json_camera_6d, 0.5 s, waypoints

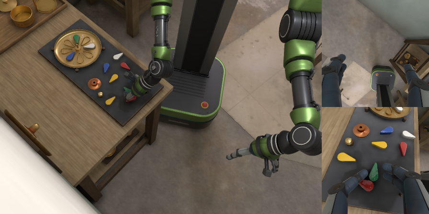R -139 -84 1346, -49 0 87, 44 -86 25, 33, tips 0 -26 145, 12 25 147, -12 25 146. L 301 180 1011, -8 49 87, -98 -22 3, 126, tips 0 75 145, 12 -74 147, -12 -74 147. Base. Camera 1264, 7 -41 -91
{"right": {"position": [-0.139, -0.084, 1.346], "rotation": [-0.755, -0.503, -0.421, 0.438, -0.864, 0.246], "gripper": 0.033, "thumb": [0.000, -0.026, 0.145], "index": [0.012, 0.025, 0.147], "middle": [-0.012, 0.025, 0.146]}, "left": {"position": [0.301, 0.180, 1.011], "rotation": [-0.200, 0.847, -0.492, -0.976, -0.215, 0.027], "gripper": 0.126, "thumb": [0.000, 0.075, 0.145], "index": [0.012, -0.074, 0.147], "middle": [-0.012, -0.074, 0.147]}, "base": [0.000, 0.000, 0.000]}

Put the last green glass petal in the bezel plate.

{"right": {"position": [-0.142, -0.070, 1.372], "rotation": [-0.757, -0.503, -0.417, 0.438, -0.864, 0.247], "gripper": 0.034, "thumb": [0.000, -0.026, 0.145], "index": [0.012, 0.025, 0.147], "middle": [-0.012, 0.025, 0.146]}, "left": {"position": [0.301, 0.180, 1.011], "rotation": [-0.200, 0.848, -0.491, -0.976, -0.215, 0.026], "gripper": 0.126, "thumb": [0.000, 0.075, 0.145], "index": [0.012, -0.074, 0.147], "middle": [-0.012, -0.074, 0.147]}, "base": [0.000, 0.000, 0.000]}
